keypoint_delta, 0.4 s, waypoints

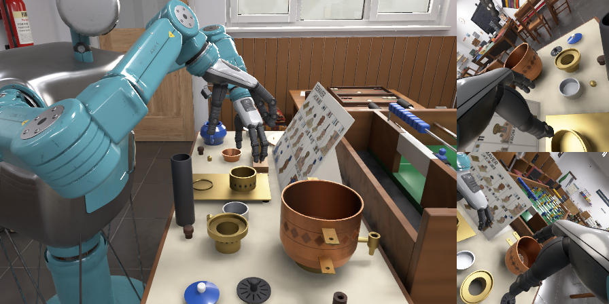R 21 227 664, 9 100 2, 97 -9 22, 96, tips 15 -12 123, 21 106 124, 4 106 125. L 50 371 867, 1 100 -2, -48 2 88, 86, tips 15 4 124, 24 -97 125, 6 -97 125. Base. Camera 529, 0 40 92, 100 1 0

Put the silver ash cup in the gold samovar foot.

R500501500t500500500i500500500m500500500 L469537424504502494498500502i500501500m500500500
